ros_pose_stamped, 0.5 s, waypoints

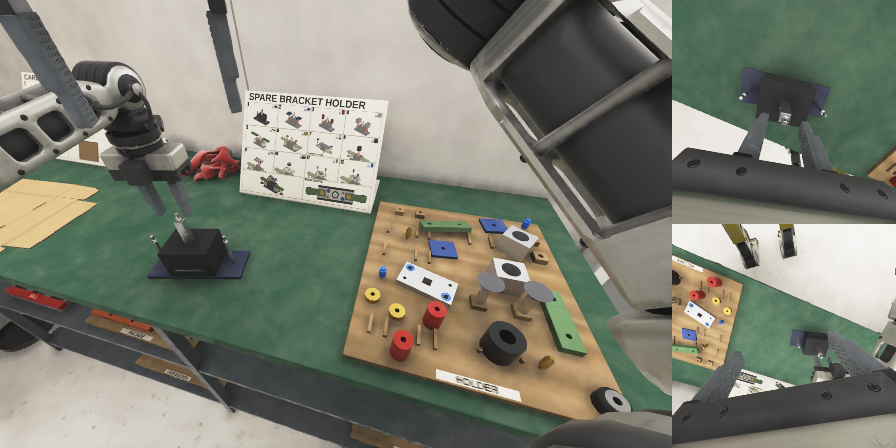R 402 32 1190, 0 0 -100, 0 100 0, 110. L 596 127 962, 0 0 -100, -35 -94 0, 40. Base. Head -20 40. Camera 120 -29 1257, 72 -26 -65, -34 -94 0
right_pose: {position: {x: 0.4023, y: 0.0322, z: 1.1902}, orientation: {x: 0.000, y: 1.000, z: 0.000, w: 0.000}}
right_gripper: {position: 0.1100}
left_pose: {position: {x: 0.5961, y: 0.1271, z: 0.9621}, orientation: {x: -0.984, y: 0.180, z: 0.000, w: 0.000}}
left_gripper: {position: 0.0400}
base: {forward: 0.0000, left: 0.0000, turn_left: 0.000}
head: {pan: -0.350, tilt: 0.701}

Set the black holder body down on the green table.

right_pose: {position: {x: 0.4024, y: 0.0322, z: 1.1902}, orientation: {x: 0.000, y: 1.000, z: 0.000, w: 0.000}}
left_pose: {position: {x: 0.5965, y: 0.1263, z: 0.8926}, orientation: {x: -0.984, y: 0.179, z: 0.000, w: 0.000}}
